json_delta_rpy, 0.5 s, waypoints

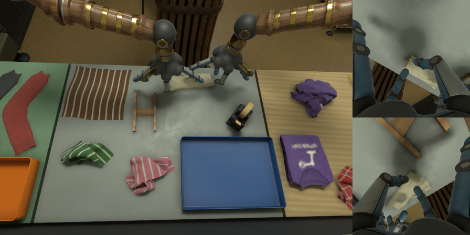R 425 -107 72, -2 9 -100, -100 3 2, 27, tips 0 -23 179, 146 0 157, 0 23 179, -146 0 157. L 384 118 71, 1 -9 -100, 100 -4 1, 26, tips 0 22 179, 143 0 160, 0 -23 178, -146 0 157. Base. Camera 890 -125 800, -37 7 -93, 1 100 7

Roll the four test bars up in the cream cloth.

{"right": {"position": {"x": -0.6, "y": 10.7, "z": -8.7}, "rotation": {"roll": 0.1, "pitch": -0.2, "yaw": -0.1}, "index": {"index_x": -0.2, "index_y": 0.0, "index_z": -0.3}, "middle": {"middle_x": 0.0, "middle_y": -0.4, "middle_z": 0.0}, "ring": {"ring_x": 0.1, "ring_y": 0.0, "ring_z": 0.1}}, "left": {"position": {"x": 1.3, "y": -11.2, "z": -9.8}, "rotation": {"roll": -0.1, "pitch": -0.2, "yaw": 0.1}, "thumb": {"thumb_x": 0.0, "thumb_y": 0.1, "thumb_z": 0.0}, "index": {"index_x": 3.9, "index_y": 0.0, "index_z": -3.9}, "middle": {"middle_x": 0.0, "middle_y": -0.3, "middle_z": 0.2}, "ring": {"ring_x": -0.1, "ring_y": 0.0, "ring_z": -0.1}}}
